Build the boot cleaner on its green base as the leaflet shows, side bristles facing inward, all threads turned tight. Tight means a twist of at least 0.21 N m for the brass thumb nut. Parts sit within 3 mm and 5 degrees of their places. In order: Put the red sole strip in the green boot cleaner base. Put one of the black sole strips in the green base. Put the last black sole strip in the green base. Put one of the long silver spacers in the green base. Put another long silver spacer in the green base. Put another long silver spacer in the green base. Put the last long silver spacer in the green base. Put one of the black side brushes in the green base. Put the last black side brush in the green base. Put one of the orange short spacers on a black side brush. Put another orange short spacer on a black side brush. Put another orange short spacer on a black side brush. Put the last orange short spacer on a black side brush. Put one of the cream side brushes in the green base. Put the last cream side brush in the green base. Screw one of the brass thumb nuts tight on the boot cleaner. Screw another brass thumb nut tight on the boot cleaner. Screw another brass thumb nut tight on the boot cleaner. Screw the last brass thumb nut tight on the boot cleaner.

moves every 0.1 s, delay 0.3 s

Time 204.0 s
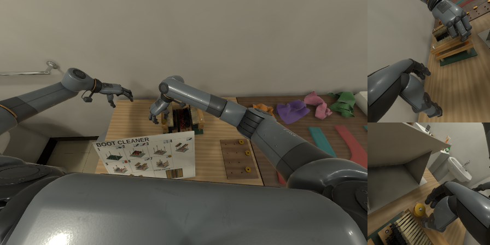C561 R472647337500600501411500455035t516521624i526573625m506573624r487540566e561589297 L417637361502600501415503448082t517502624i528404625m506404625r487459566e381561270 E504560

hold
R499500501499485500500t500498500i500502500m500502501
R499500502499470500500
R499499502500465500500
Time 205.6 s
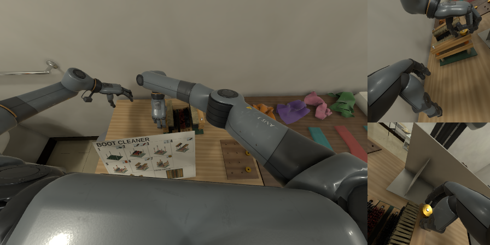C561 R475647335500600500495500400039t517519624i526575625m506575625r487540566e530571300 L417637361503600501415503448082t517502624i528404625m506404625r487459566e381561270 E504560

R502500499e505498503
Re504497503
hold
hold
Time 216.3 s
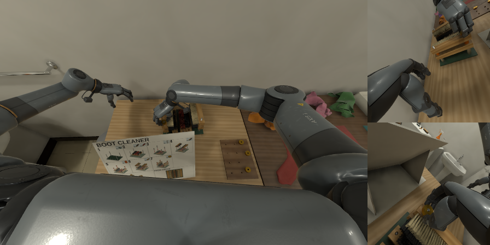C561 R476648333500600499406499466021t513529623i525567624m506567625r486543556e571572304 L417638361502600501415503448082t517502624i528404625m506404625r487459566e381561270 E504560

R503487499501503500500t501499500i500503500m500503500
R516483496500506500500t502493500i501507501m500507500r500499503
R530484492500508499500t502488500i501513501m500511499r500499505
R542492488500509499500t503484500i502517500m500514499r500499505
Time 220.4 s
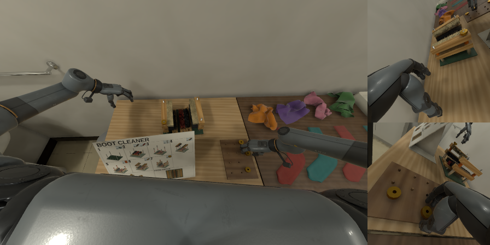C561 R596679300500600499405500531044t516516623i526576624m506576624r487540566e629558248 L417638361502600501415503448082t517502624i528404625m506404625r487459566e381561270 E504560

Rt500504500i500496500m500495500
Rt500504500i500496500m500495500
Rt500504500i500496500m500495500
Rt500504500i500496500m500495500
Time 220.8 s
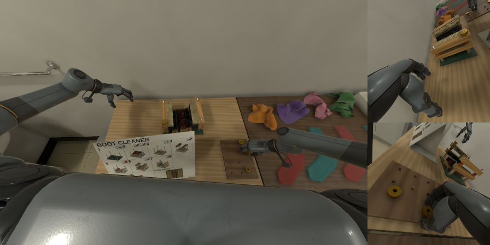C561 R596680300500600499405500531034t517520623i526571624m506570624r487540566e629559249 L417638361502600501415503448082t517502624i528404625m506404625r487459566e381561270 E504560

Rt500504500i500496500m500495500
Rt500499500i500501500m500498500
R500499500t501513497i500495498m500495497r500500499
R497494502t503527491i499488496m500489494r500500497
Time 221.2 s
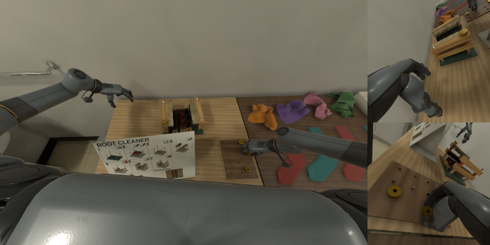C561 R596680300500600499405500531025t517524623i525566625m506565625r487540566e629559249 L417638361502600501415503448082t517502624i528404625m506404625r487459566e381561270 E504560

R492488505t504537485i499483494m500484492
R482482510t504534486i499483494r500500497
R472477516t504534486i498481493m500483492r500500497
R464474521r500500497
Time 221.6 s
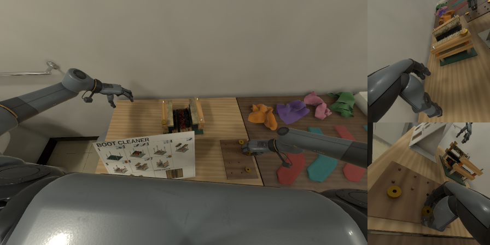C561 R595679300500600499405500531021t517527623i525565624m506563624r487540565e629558248 L417638361502600501415503448082t517502624i528404625m506404625r487459566e381561270 E504560

R461473522t505533486r500500497e497489516
R460474523500499500500t506534486i498482494r500500497e496490519
R460474524
R459475523
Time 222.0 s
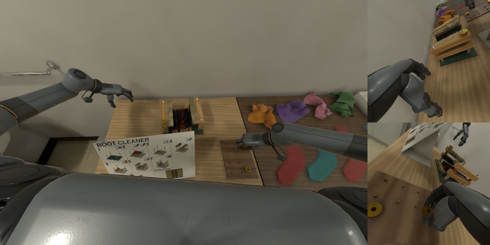C561 R584670306500600499405500531019t515528623i525565624m506562624r487540561e629553251 L417638361502600501415503448082t517502624i528404625m506404625r487459566e381561270 E504560

R458475523m500484493r500501498
R459476522
R459475523
R459475523r500502499
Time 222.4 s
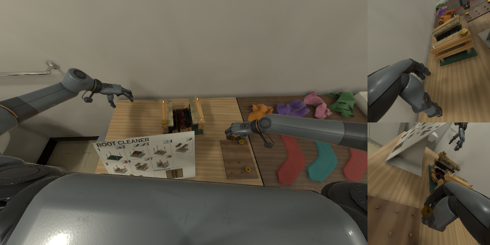C561 R567659316500600499405500530019t516528623i525565624m506562624r487540559e627550259 L417638361502600501415503448082t517502624i528404625m506404625r487459566e381561270 E504560

R459475523501501500500
R459475523e487501525
R459475523e484499528
R459475524
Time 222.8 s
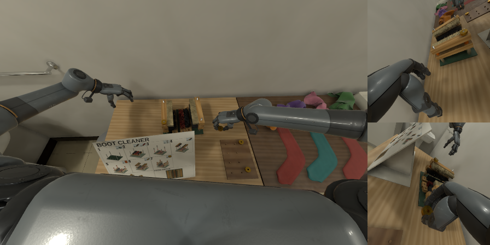C561 R550649326500600499405500530019t516528623i525565624m506562624r487541557e623551268 L417638361502600501415503448082t517502624i528404625m506404625r487459566e381561270 E504560

R459475524
R459475523
R460476522500500501500
R459475523
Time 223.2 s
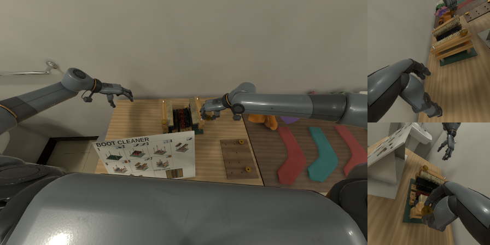C561 R532638336500600499405501531019t516528623i525565624m506562624r486543556e617550280 L417637361502600501415503448082t517502624i528404625m506404625r487459566e381561270 E504560

R459475523
R459475523e468494526
R459475523
R459476523
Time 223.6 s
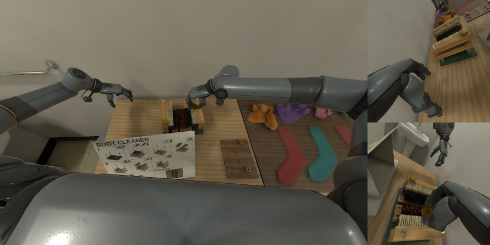C561 R514627346500600499405500531019t516528623i525565624m506562624r486543556e606551291 L417637361502600501415503448082t517502624i528404625m506404625r487459566e381561270 E504560

R459479522
R457484524
R457493524
R459509523e451507514
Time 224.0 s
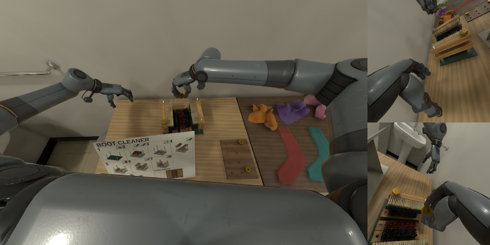C561 R497618356500600499405500531019t516528623i525565624m506562624r486543556e592550302 L417638361502600501415503448082t517502624i528404625m506404625r487459566e381561270 E504560

R465525520
R476539514
R487547508
R496546504
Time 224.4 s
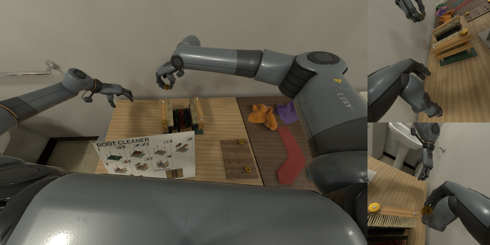C561 R479615367500600499405500531019t516528623i525565624m506562624r486543556e572551309 L417637361502600501415503448082t517502624i528404625m506404625r487459566e381561270 E504560

R500540501
R501529500
R500518499
R501508500
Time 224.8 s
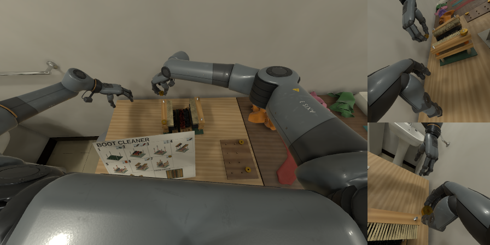C561 R471633371500600499405500531019t516528623i525565624m506562624r486543556e559562309 L417637361502600501415503448082t517502624i528404625m506404625r487459566e381561270 E504560

hold
R501500500
hold
Rt507534486i498481493
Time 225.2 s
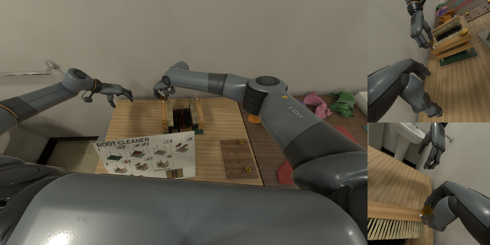C561 R471642371500600500405500531019t516528623i525565624m506562624r486543556e557567308 L417637361502600501415503448082t517502624i528404625m506404625r487459566e381561270 E504560

R500501500499500501500
R500503500498500502500
R500504500498500501500
R500505500498500501500
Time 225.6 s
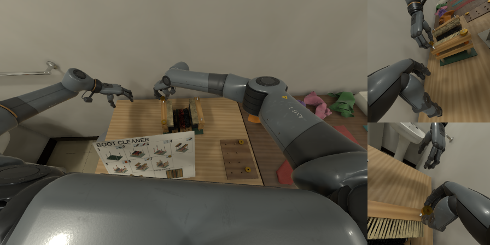C561 R471642371500600500405500531019t516528623i525565624m506562624r486543556e557567308 L417637361502600501415503448082t517502624i528404625m506404625r487459566e381561270 E504560

R500505500
R500505500e496500500
R500505499
R500506499
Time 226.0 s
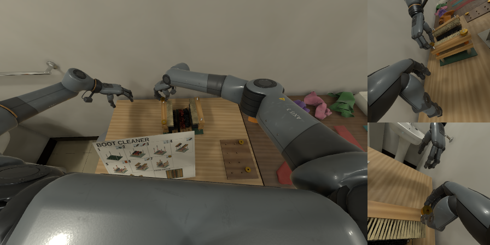C561 R471644371498600497405499531019t518528623i525565624m506561624r486543556e555569307 L417637361502600501415503448082t517502624i528404625m506404625r487459566e381561270 E504560

R501505499t503534486
R500502499
R500499499
hold
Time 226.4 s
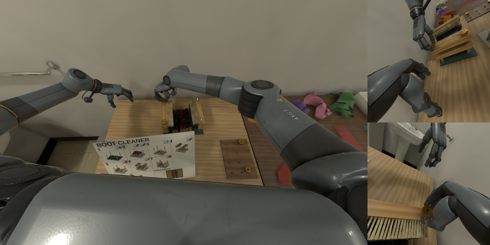C561 R471646371497600497405498531019t518528623i525565624m506561624r486543556e554570307 L417638361502600501415503448082t517502624i528404625m506404625r487459566e381561270 E504560

hold
hold
hold
hold
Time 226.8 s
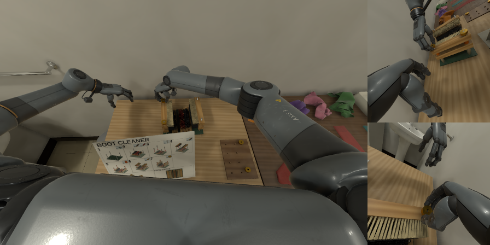C561 R471647371497600497405499531019t517528623i525565624m506562624r486543556e554570307 L417638361503600501415503448082t517502624i528404625m506404625r487459566e381561270 E504560

Rt502521493i499488496m500491496
R500499499t500504499i500498499m500498499
Rt500499500i500501500m500501500
Rt500499500i500501500m500501500
R497500500502500498500t500499500i500502500m500501500
R492502500503500497500t500498500i500502500m500502500
R487501495503500498500t500494500i501507500m500510500r500499503
R483501491501501499500i500505500m500509500r500499505
R479501494r500499505
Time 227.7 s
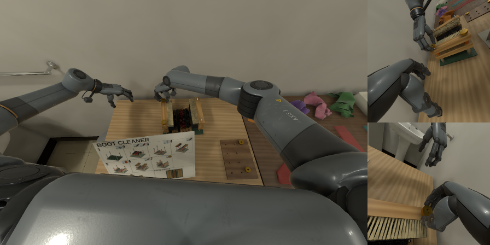C561 R471647371499600498405499531024t517524623i525567624m506564624r486543556e553569307 L417638361502600501415503448082t517502624i528404625m506404625r487459566e381561270 E504560

R477500502500501500500t502504500r500499506
R481499513501502501500t501508500r500499505
R487499522t499510499r500499504
R501500524501501500500t496508499
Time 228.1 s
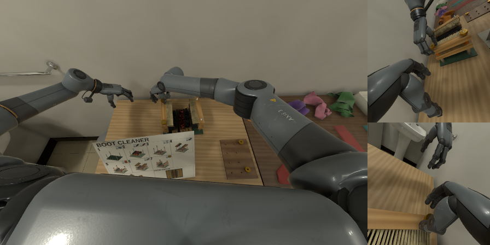C561 R464647369501600500405501532043t517513624i526573624m506573624r487542561e548569307 L417638361502600501415502448082t517502624i528404625m506404625r487459566e381561270 E504560

R516502519500501500500t495504499r500500501
R520500512500501500500t498500500r500500501
R522500503e533499511 L503499500
R519500493500501500500t500496501e547498514
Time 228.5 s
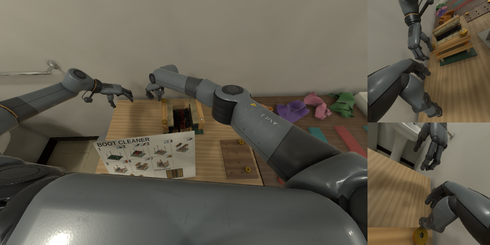C561 R460647376501600500406500534034t518522623i526573624m506573624r487540566e533570302 L417638361503600501415503448082t517502624i528404625m506404625r487459566e381561270 E504560

R514502485e545496510
R505501480500501501500t501496501 L499500499
R495501479500502500500
R487500482
